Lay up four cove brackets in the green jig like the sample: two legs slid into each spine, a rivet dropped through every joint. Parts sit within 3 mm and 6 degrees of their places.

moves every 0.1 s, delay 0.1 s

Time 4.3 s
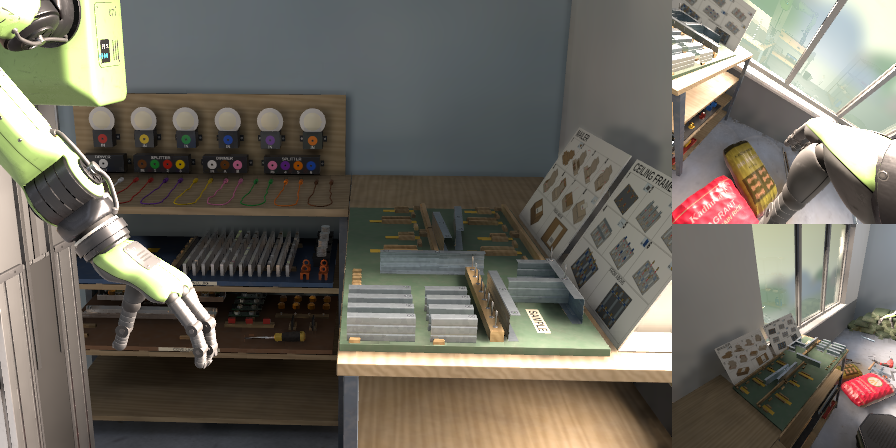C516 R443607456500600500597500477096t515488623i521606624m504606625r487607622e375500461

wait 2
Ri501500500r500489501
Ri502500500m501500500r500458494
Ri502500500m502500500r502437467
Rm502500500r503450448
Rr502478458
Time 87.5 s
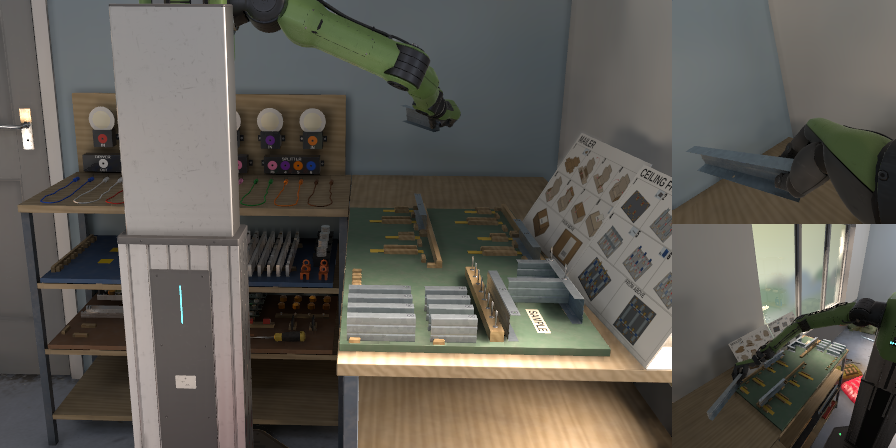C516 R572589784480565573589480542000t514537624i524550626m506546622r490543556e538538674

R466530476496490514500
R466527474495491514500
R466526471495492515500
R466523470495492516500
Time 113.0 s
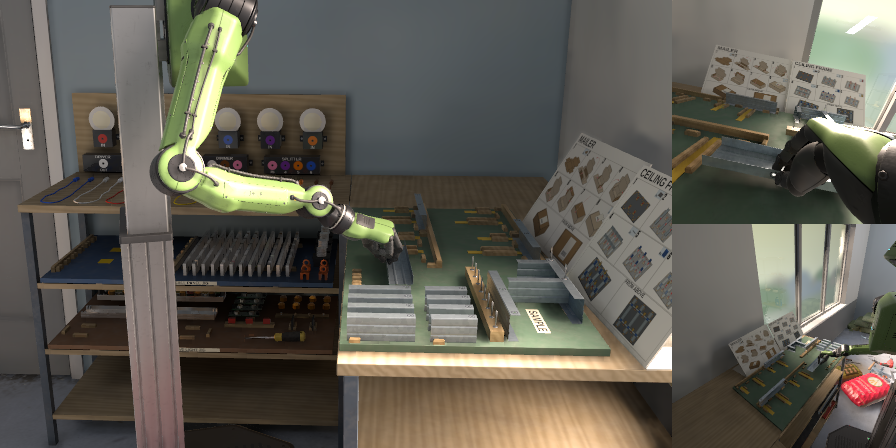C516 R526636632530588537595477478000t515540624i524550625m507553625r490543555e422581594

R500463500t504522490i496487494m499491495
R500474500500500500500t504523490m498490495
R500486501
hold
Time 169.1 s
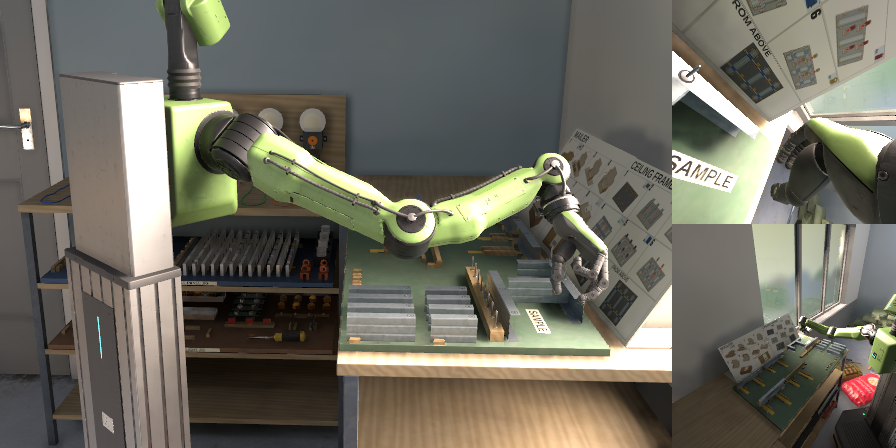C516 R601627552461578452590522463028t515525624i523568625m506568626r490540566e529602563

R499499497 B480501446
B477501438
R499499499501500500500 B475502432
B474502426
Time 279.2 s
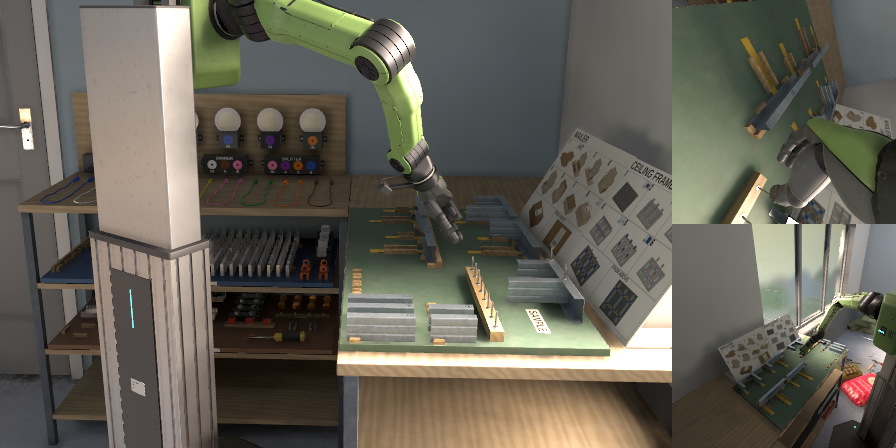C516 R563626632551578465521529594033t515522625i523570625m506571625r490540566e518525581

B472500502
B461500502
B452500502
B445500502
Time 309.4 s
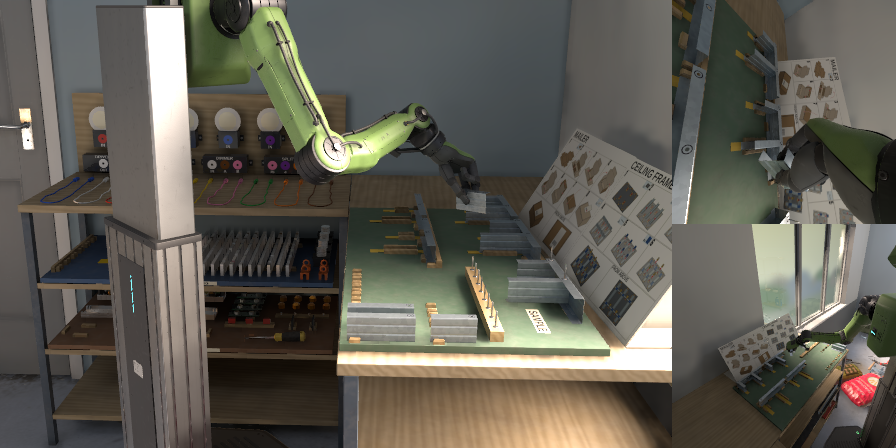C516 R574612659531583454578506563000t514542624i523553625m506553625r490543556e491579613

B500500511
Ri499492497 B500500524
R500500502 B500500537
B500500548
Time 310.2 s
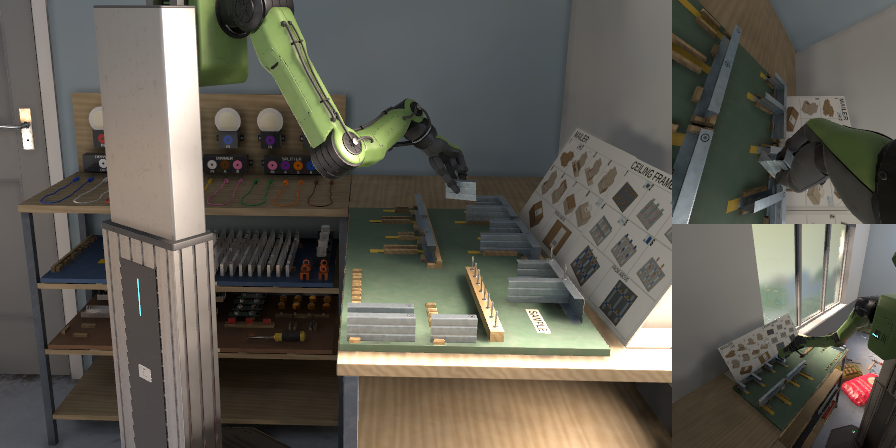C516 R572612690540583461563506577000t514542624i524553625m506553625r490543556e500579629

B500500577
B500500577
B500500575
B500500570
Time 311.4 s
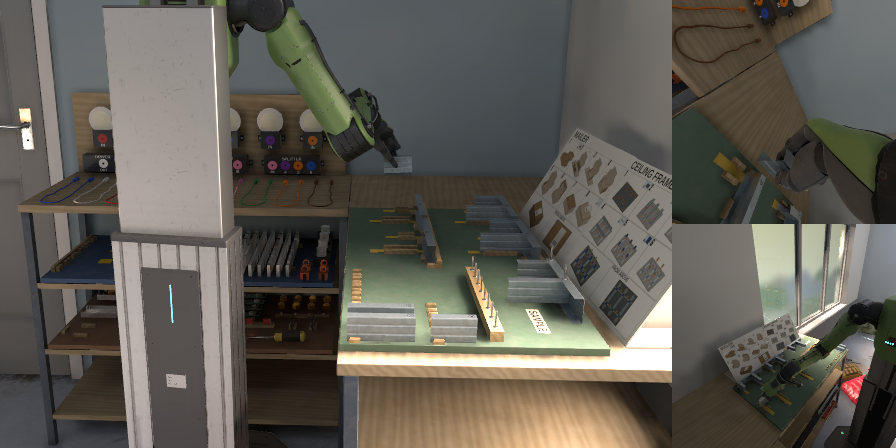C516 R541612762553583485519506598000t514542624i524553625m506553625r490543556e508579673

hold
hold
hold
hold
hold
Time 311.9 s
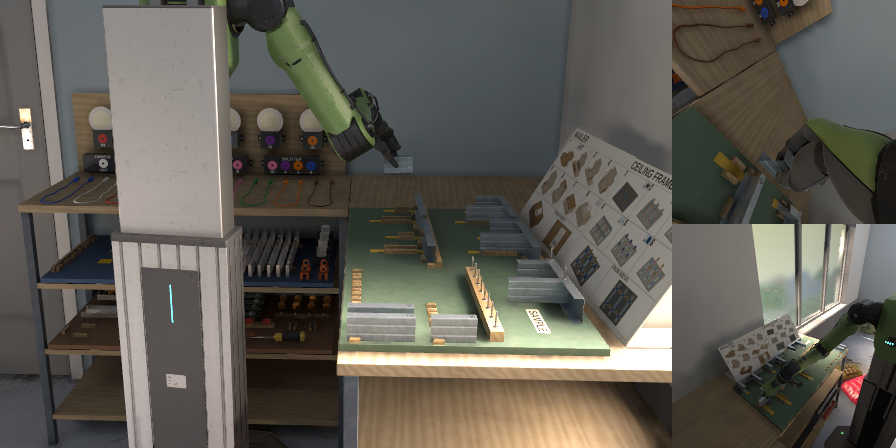C516 R542612761553583485519506598000t514542624i524553625m506553625r490543556e508579673

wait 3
R501507501
R501515501500500501500
R501523501500499502500
R502528501500499502500
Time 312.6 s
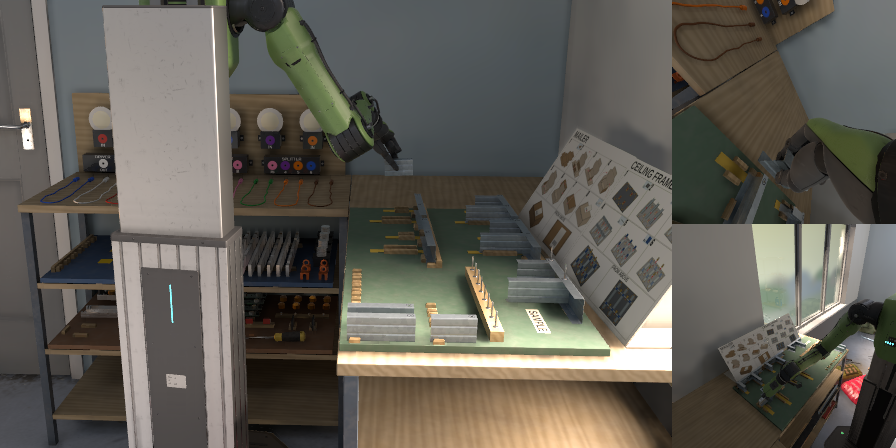C516 R542615762553584485519506598000t514542624i524553625m506553625r490543556e507579673

R501528500500499502500
R500525500501499502500
R500524500500499502500
R500524500500499502500
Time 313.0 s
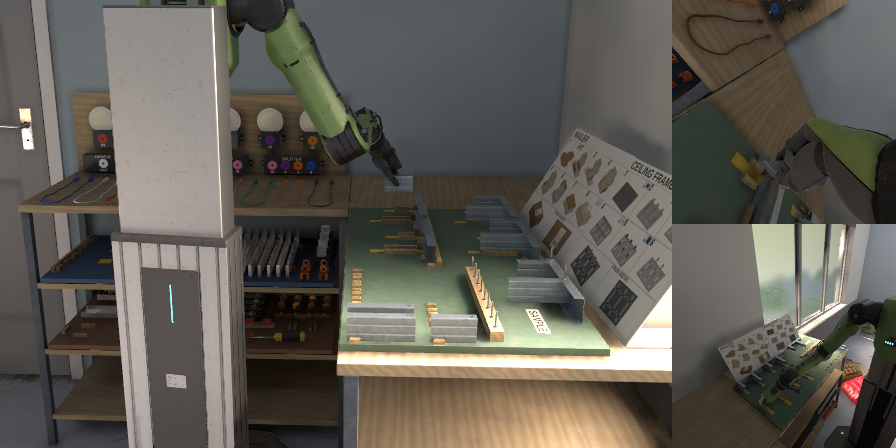C516 R543627762550585486517506598000t514542624i524553625m506553625r490543556e504581673

R500522500
R500518500500499501500
R500513500
R500510500500500501500
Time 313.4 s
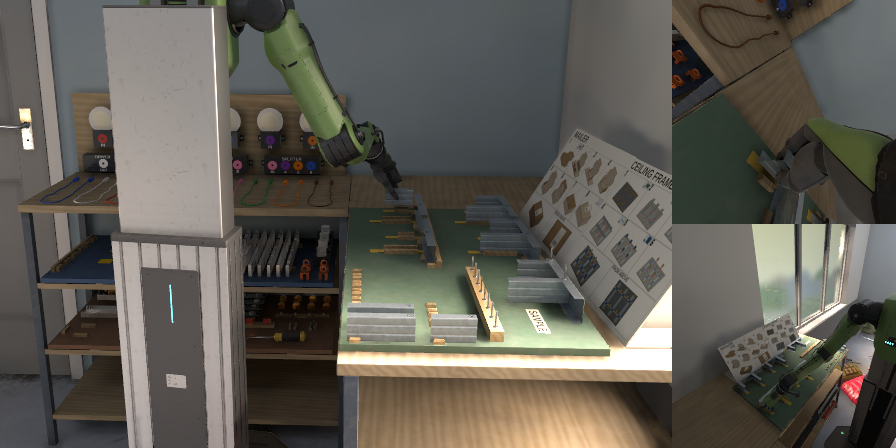C516 R543636762548587486515507599000t514542624i524553625m506553625r490543556e501582674

R500509500
R499508500
R499504500500499500500
R500501500
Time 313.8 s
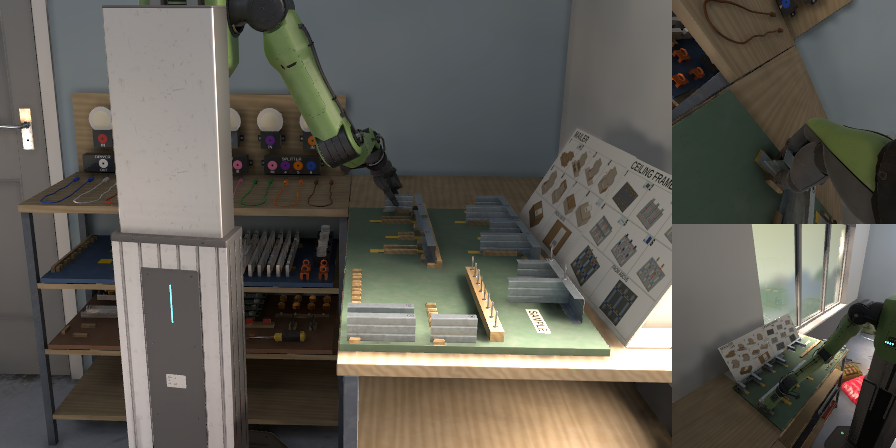C516 R543640762547587486515507599000t514542624i524552625m506553624r490543556e500583675

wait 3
Rt504521491i497491496
hold
hold
R502502501498500500500
R504502501497501500500
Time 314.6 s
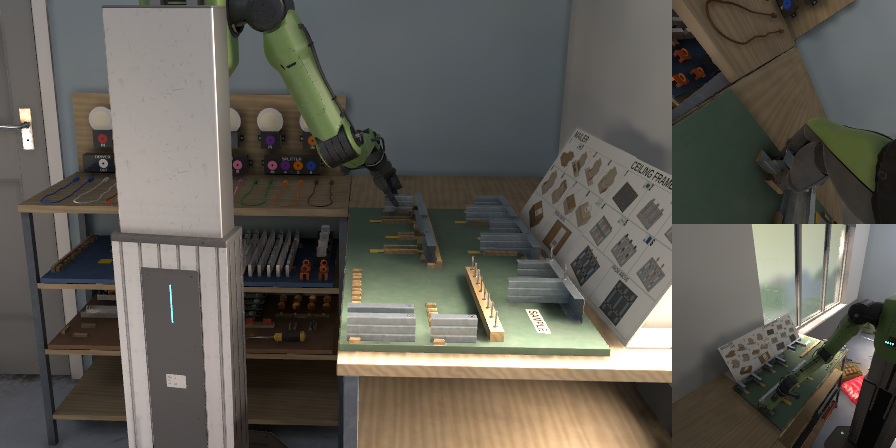C516 R543640762548587487515507599000t514542624i523552625m506553624r490543556e500583674

R507502501498501499500
R509502501
R510502500
R510502500500501499500
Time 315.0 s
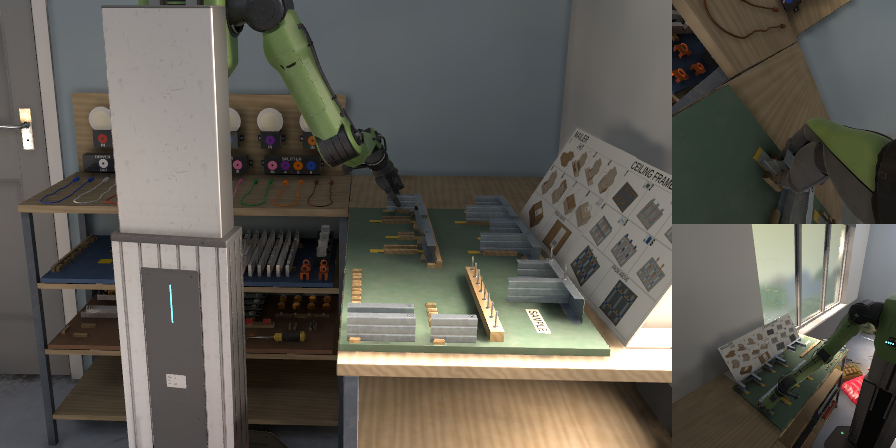C516 R545640762548586484515510598000t514541624i523552624m506553624r490543556e501583676

R510502500
R509502500500501499500
hold
hold
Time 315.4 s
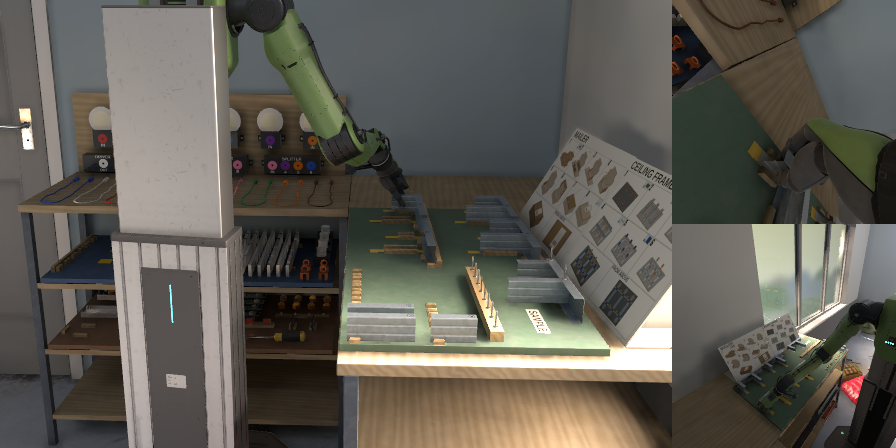C516 R548640762549586484517509598000t514541624i523552624m506553624r490543556e502582677

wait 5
R502501501t502511496i499496498m500496498
Rt500499500i500499500m500499500
R501501501t500499500i500502500m500501500
Rt500498500i500503500m500503500
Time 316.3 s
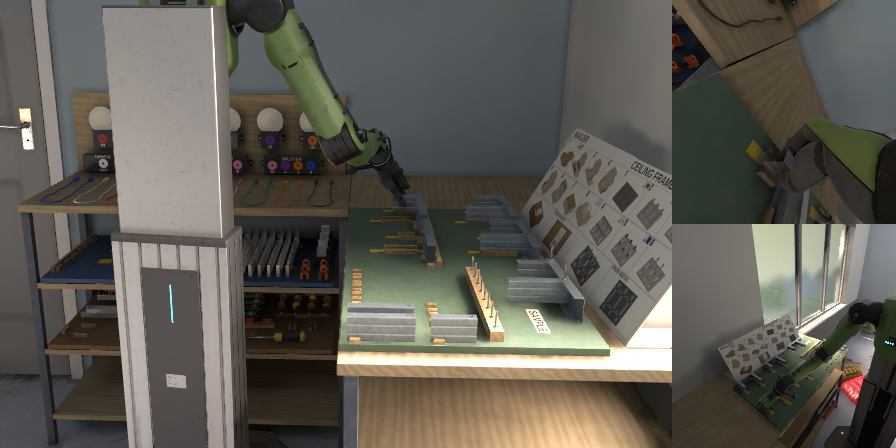C516 R549640762549585484517509598000t514539625i524552625m506553625r490543556e502582677

Rt500498500i500504500m500505500
R500499502t501492499i500508500m500509500r500499502
R500499503t501486500i500514501m500514501r500499505
R500499503m500511501r500499505
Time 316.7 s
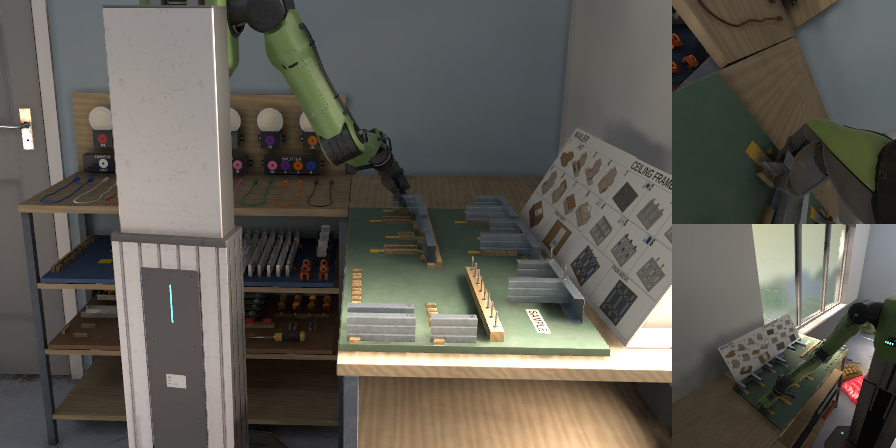C516 R549640762549586484517509598011t515534624i523559624m506561624r490542557e502582677

R500499503500500500500i500508501r500499506
R500500504i501508501r500499505
R500500504i501508501r500499504
R500500503i501508501
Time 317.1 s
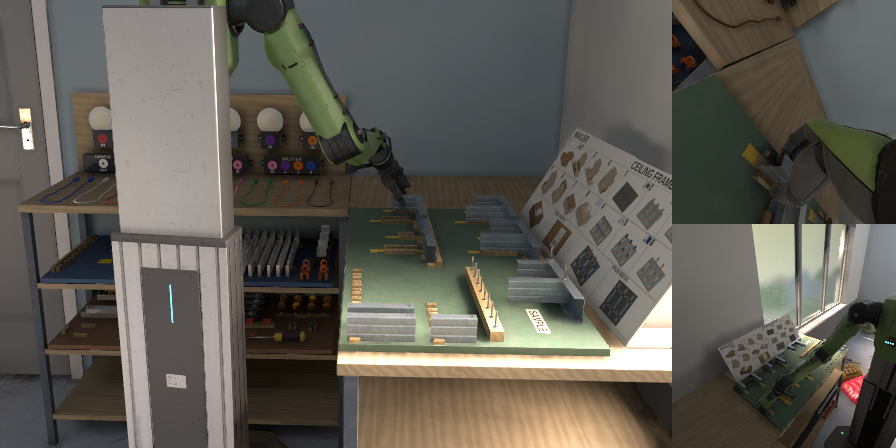C516 R549640764549586484517509598029t515524625i523567625m506570625r490541565e502582679

R500499502i500503501
R500497501i500499500
R500492501i500497500
R500485500500500499500
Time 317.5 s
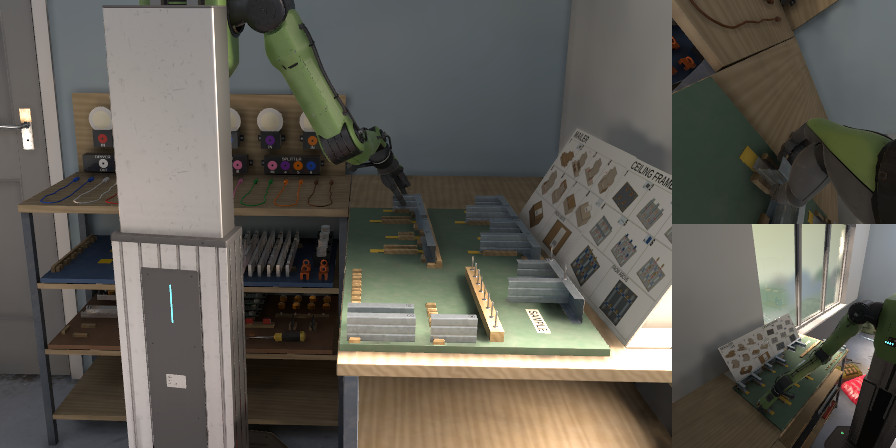C516 R549639764549585483517509598032t515524625i524572626m506570625r490540566e502582679

R500475500500500498500
R502468498500500496500
R512474487500499494500
R523488474500499493500
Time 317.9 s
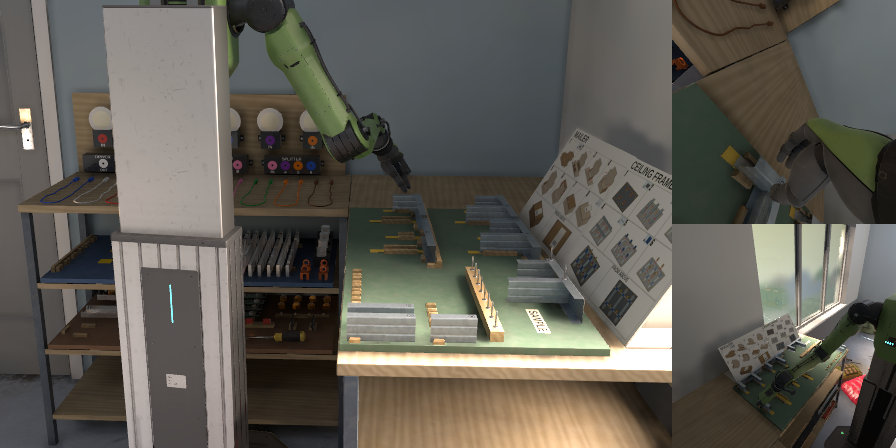C516 R549629764552584484517509598031t515524625i524570626m506570625r490540566e505580677

R530500465500497492500
R533506463500495492500
R532508461499494493500
R531506460498492493500
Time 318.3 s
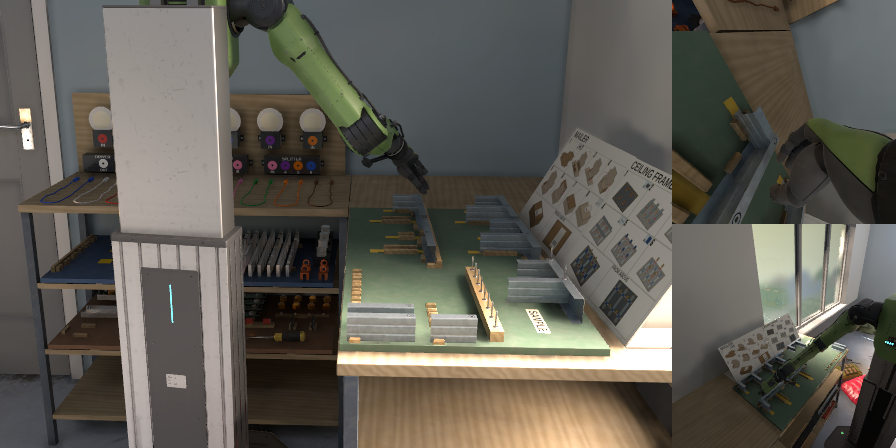C516 R563628749563577487512507599031t515524625i524570626m506570625r490540566e514573663

R530504459497491494500
R529503459495490495500
R528502458494488496500
R527500457493487497500
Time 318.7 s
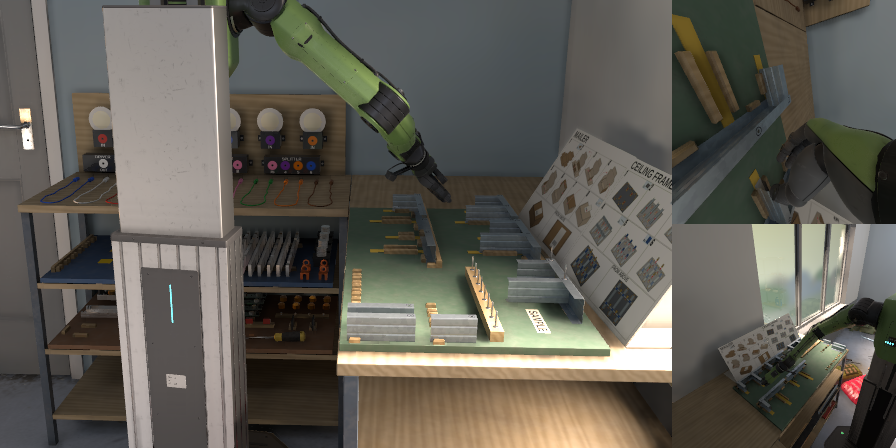C516 R576629731571570492499512599031t515524625i524570626m506570625r490540566e524559650

R525499458492487499500
R523499460491487501500
R520498463491487503500
R517498467492489505500
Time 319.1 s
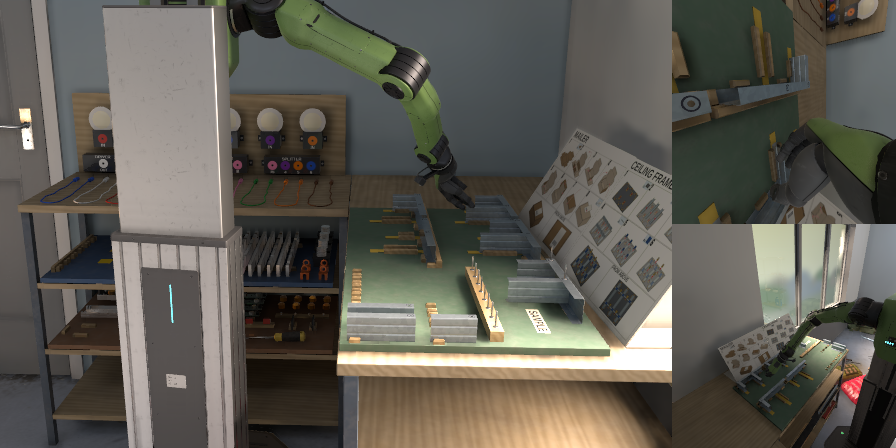C516 R586629713572570498479524595031t515524625i524570626m506570625r490540566e534540644

R515498470494491506500
R514497472495493508500
R512497473497496509500
R512498472499500510500
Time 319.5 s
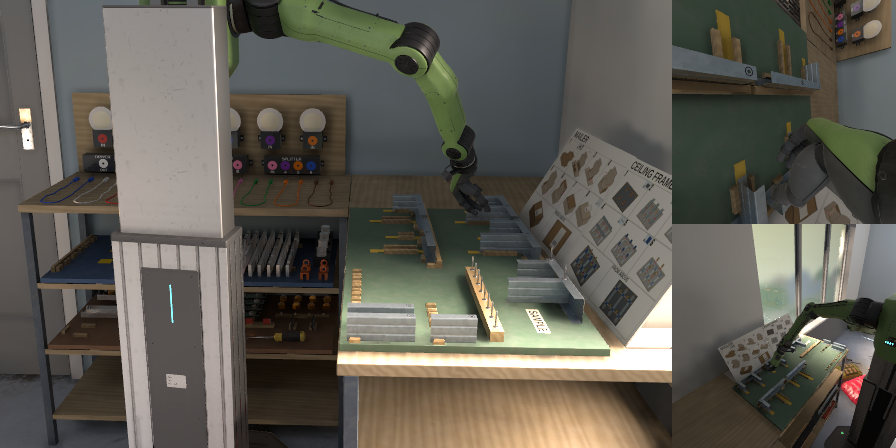C516 R592629700564577501464528589031t515524625i524570626m506570625r490540566e540527647

R511498469501503511500
R510497468501505511500
R507497472501505509500
R504497479500504507500
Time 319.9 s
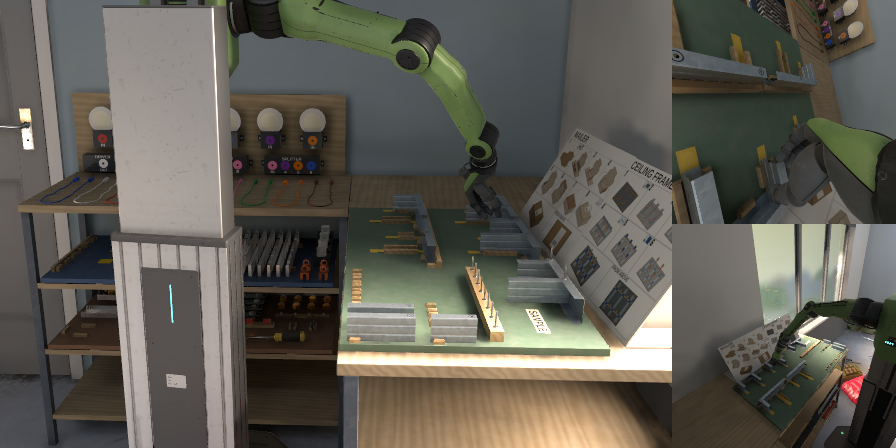C516 R596628687551586500464521591031t515524625i524570626m506570625r490540566e540525647

R502498488
hold
hold
hold
hold
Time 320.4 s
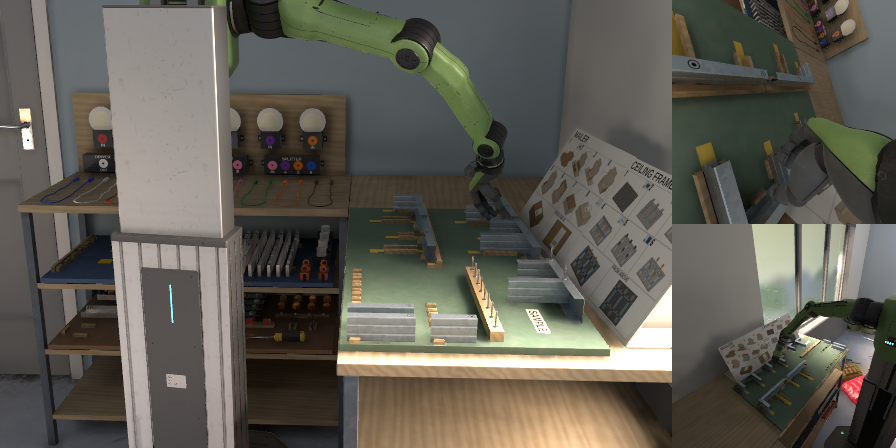C516 R597627683547588499466520592031t515524625i524570626m506570625r490540566e540525646

hold
B500500491
B500500475
R500500498 B500500458
R500500496 B500500445
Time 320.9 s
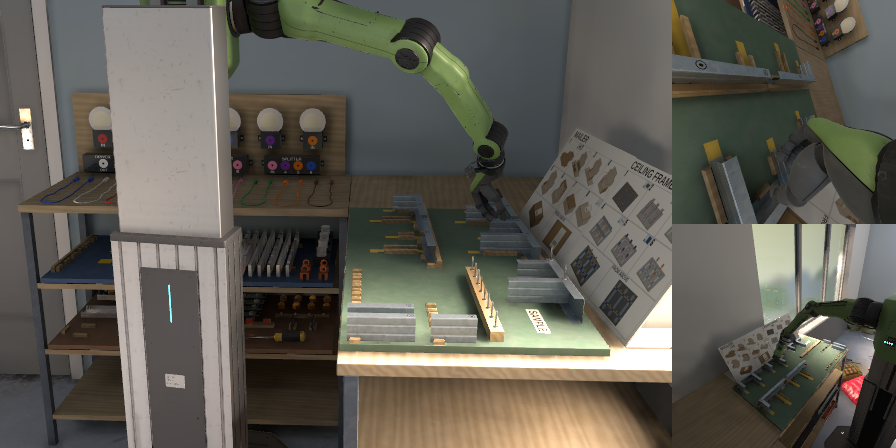C516 R597627678547588497468520593031t515524625i524570626m506570625r490540566e539525642

B500500436
B500500432
B500500434
B500500441
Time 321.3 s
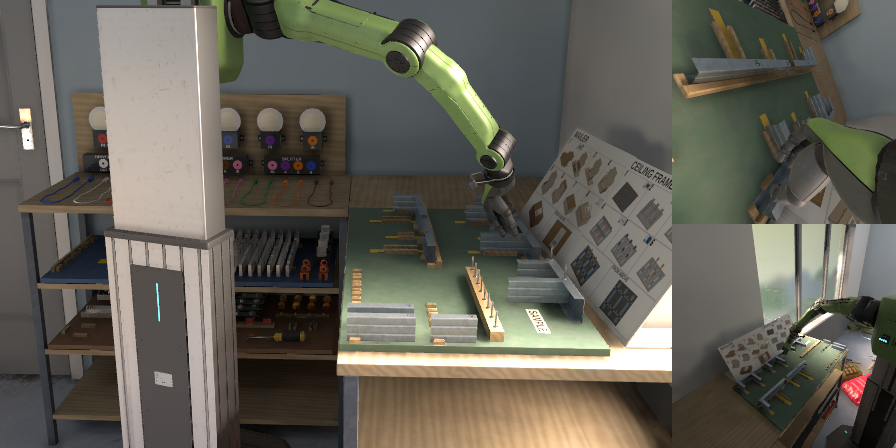C516 R597627644546588489486520597031t515524625i524570626m506570625r490540566e533525620

B500500453
B500500468
B500500485
R500499503 B495500495
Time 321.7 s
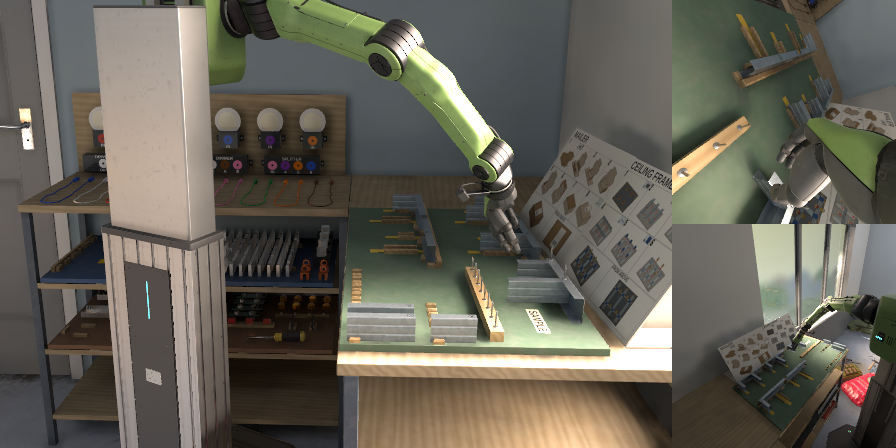C516 R591627617544588482500520598031t515524625i524570626m506570625r490540566e525525604

R500499503500500500500 B483500496
B470500492
B457500487
B448501483
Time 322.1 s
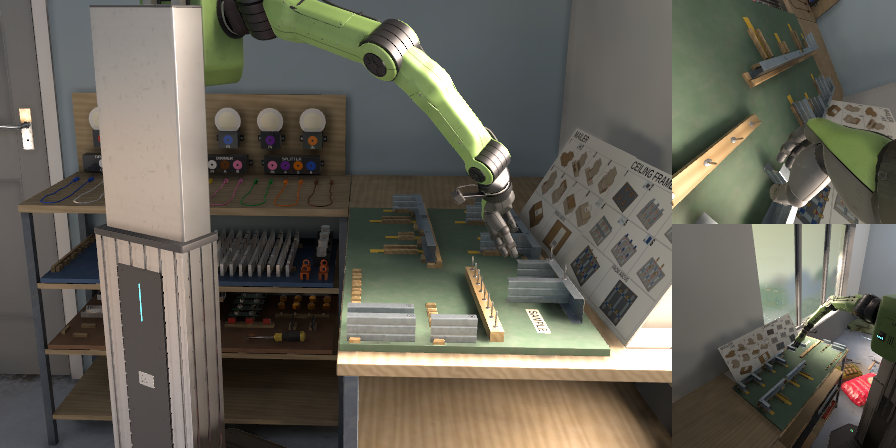C516 R588628611543588481502520598031t515524625i524570626m506570625r490540566e520525596

B441501480
R499500500 B438501480
B438501481
B442501482
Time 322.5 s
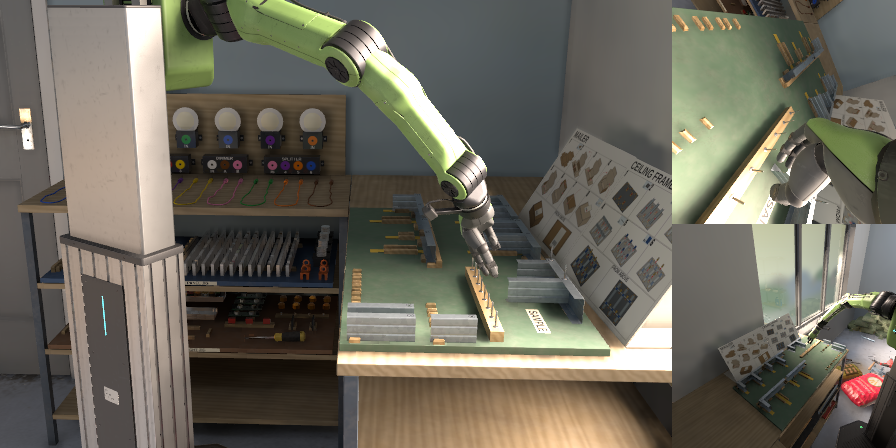C516 R570627579542588479507520598031t515524625i524570626m506570625r490540566e503525570

B448501484
B458501487
B469500491
R502500503 B483500496
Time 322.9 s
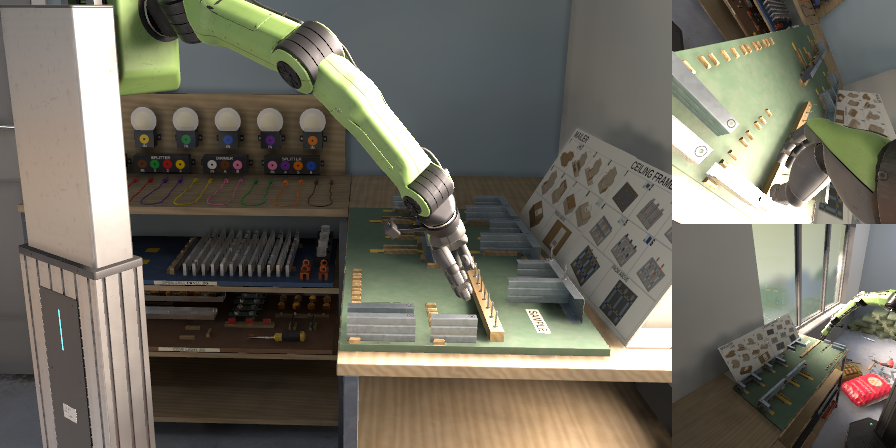C516 R553627552541588477512519597031t515524625i524570626m506570625r490540566e485526547

hold
hold
hold
hold
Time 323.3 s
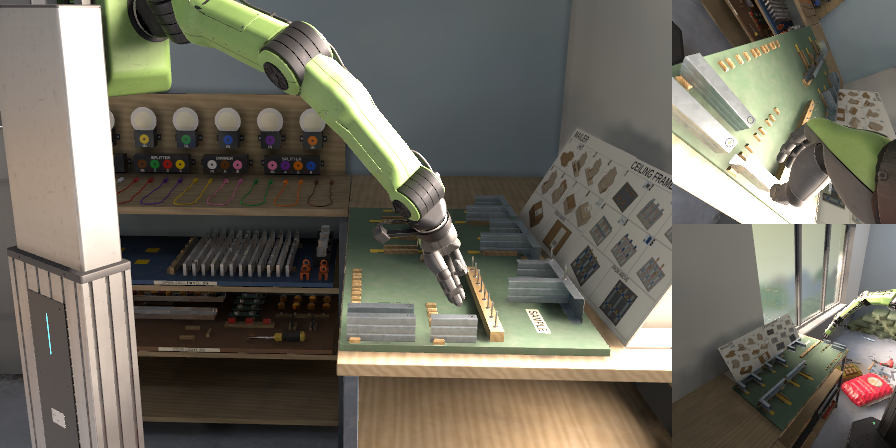C516 R550627548541588477513520597031t515524625i524570626m506570625r490540566e482526543

hold
hold
hold
hold
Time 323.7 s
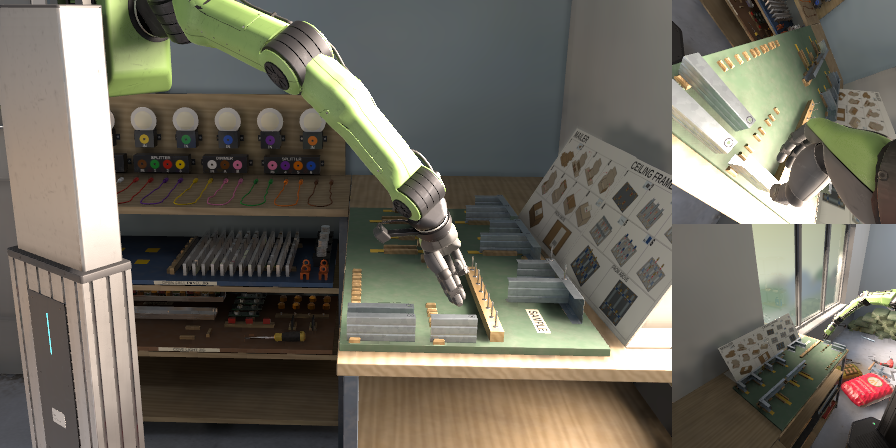C516 R550627548541588477513520597031t515524625i524570626m506570625r490540566e482525543

hold
hold
hold
hold
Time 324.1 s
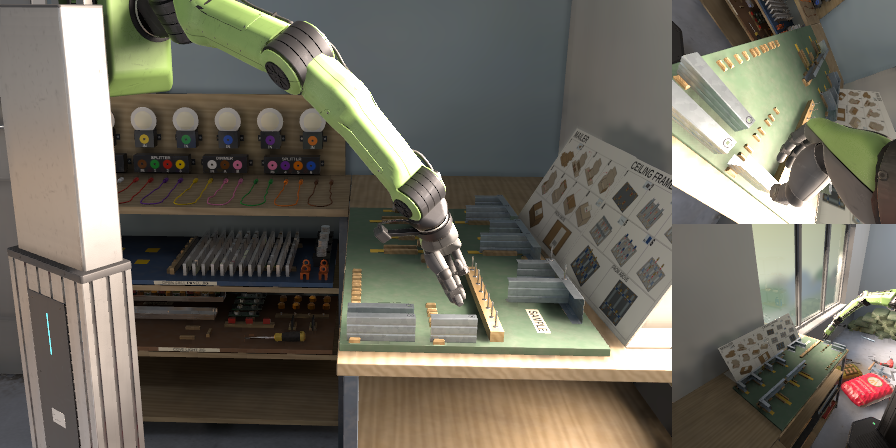C516 R550627548541588477513520597031t515524625i524570626m506570625r490540566e482525543

hold
hold
hold
R496502498
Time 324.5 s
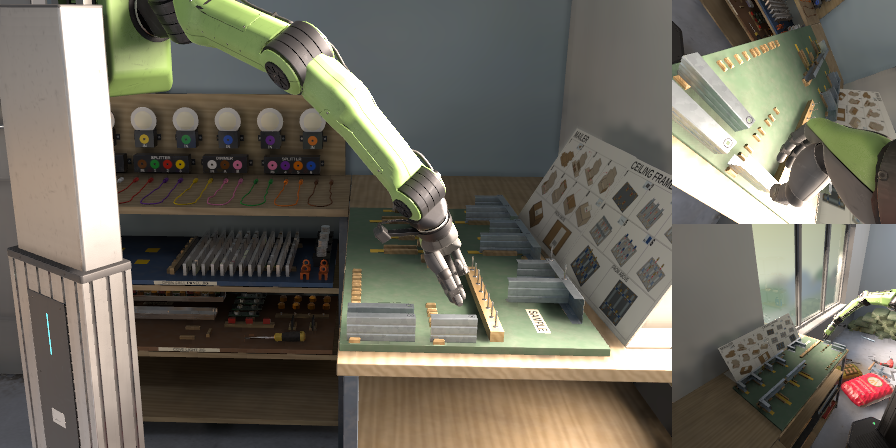C516 R550627548541588477513520597031t515524625i524570626m506570625r490540566e482525543

R493505496
R492506495
R493506496
R495508498500501498500
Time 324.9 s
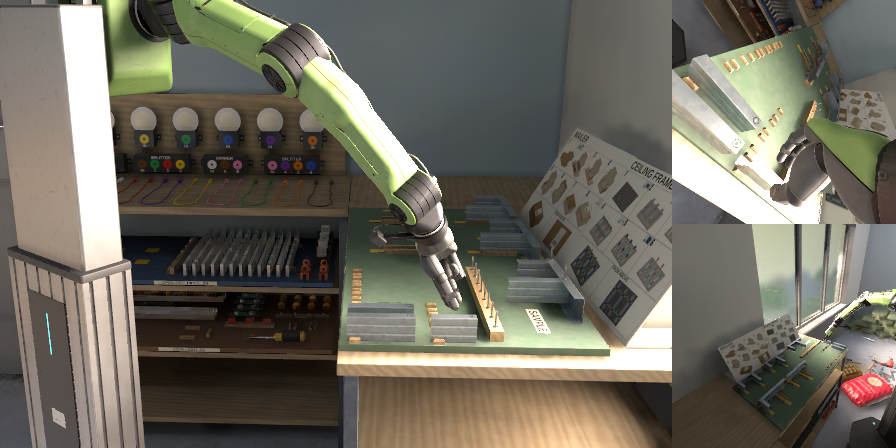C516 R548629547541588477513520597031t515524625i524570626m506570625r490540566e481527542

R497510499500501495500
R499512500500500493500
R499513500499500493500
R499512500499501494500
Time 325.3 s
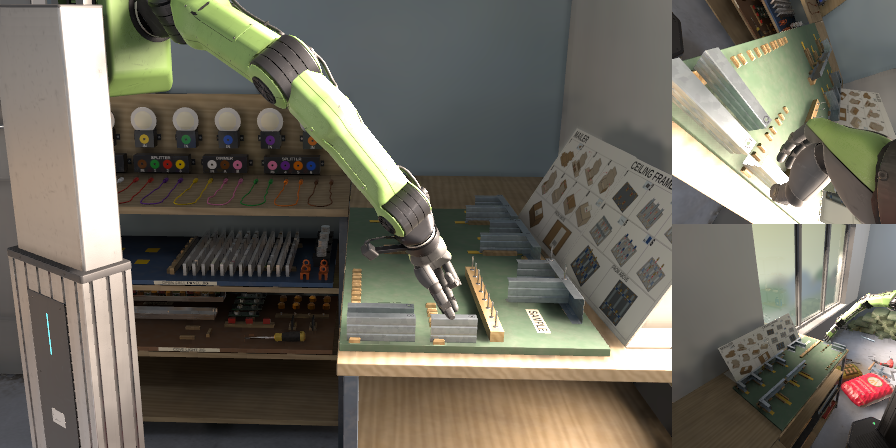C516 R547633546546586476515519597031t515524625i524570626m506570625r490540566e477532540

R499509501500500496500
R499505500500500498500
R500502500500500499500
R500500500
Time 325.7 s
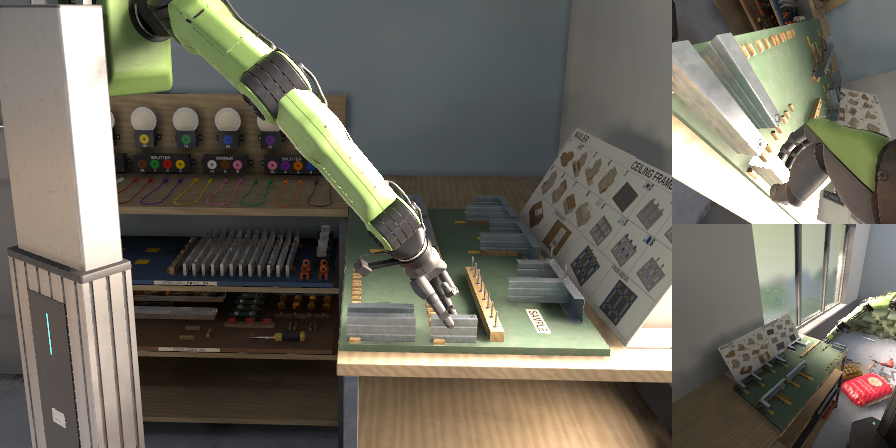C516 R546637546551582476517518597031t515524625i524570626m506570625r490540566e473537540

hold
Rt500505500i500495500m500496500
R500501499i500494500m500495500
R500502499500500499500t500505500i500494500m500495500
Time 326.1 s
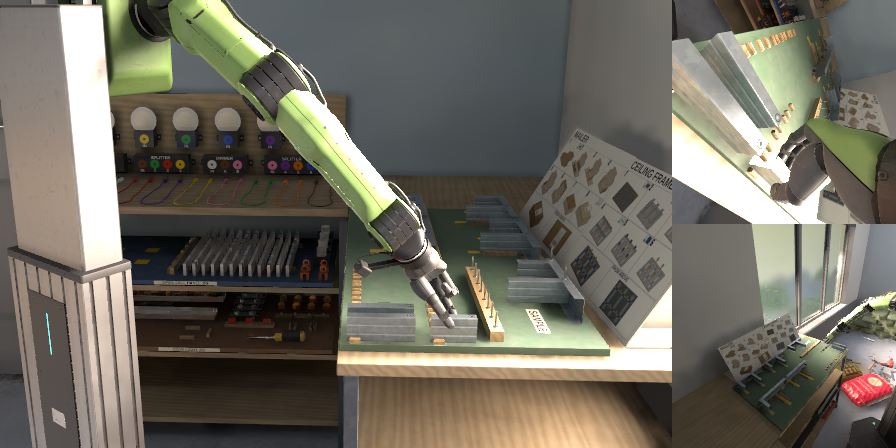C516 R546637546552582476517518597026t515526625i524567626m506568625r490540566e473537540

R499503498500500498500t500505500i500494500m500495500
R499503498t500505500i500494500m500495500
R499502499500500498500t500505500i500493500m500495500
R500502499t500505500i500493500m500495500
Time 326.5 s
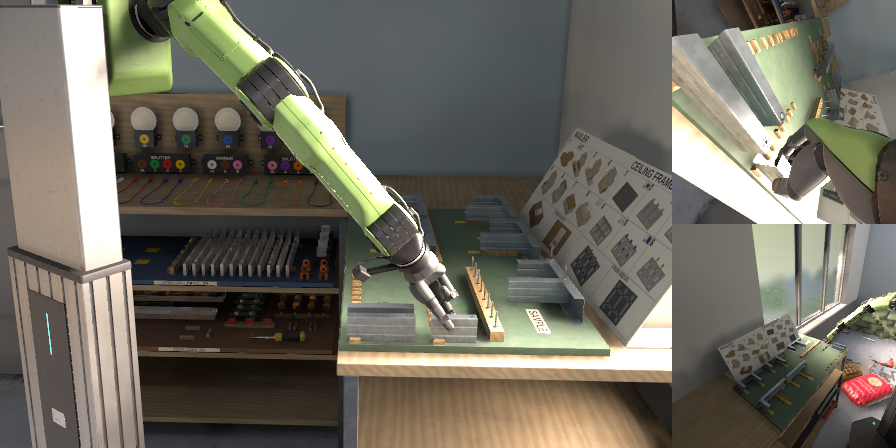C516 R546638545553581476517518597015t515531625i524561626m506562625r490540566e472539540

R500503498500500499500t500505500i500493500m500495500
R500504499500500499500t500505500i500494500m500495500
R500502500t500506500m500494500
Rt500503500i499497499m500497500
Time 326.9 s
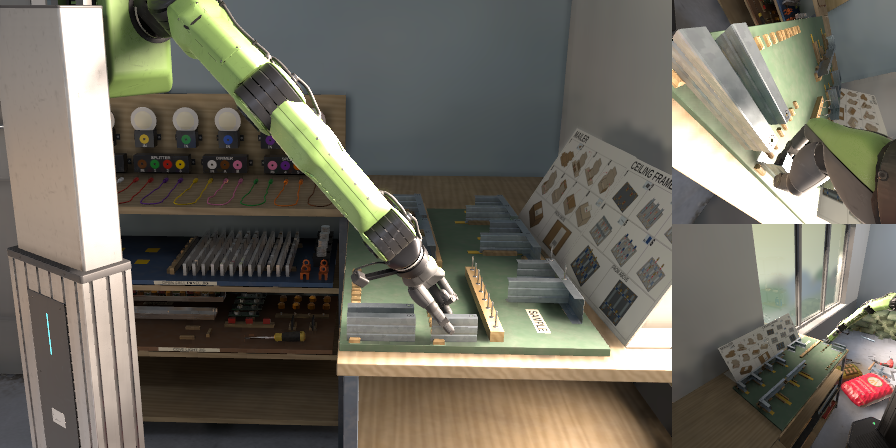C516 R546640545555580475517518597002t515537625i524552626m506555626r490540566e471541540

Rt501509497i498494498m500497498r500500499
Rt502517493i497490496m499495496r500500497
Rt503522490i497488495m499492495
Rr500500497
